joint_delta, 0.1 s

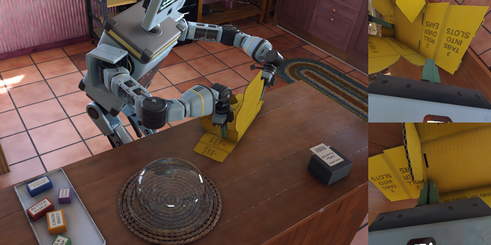R joints 117 32 -91 96 79 -83 65, 564 -135 32, 20 1 -98, 1 100 2, 3. L joints 107 41 -79 69 121 -72 19, 615 187 50, -1 -69 -72, 4 72 -69, 0. Torso joints 394. Base. Camera 936 -1363 1104, -33 71 -63, 89 45 5

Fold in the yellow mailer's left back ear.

R489498495491495512493502 L511418512331506439431501 B500500500
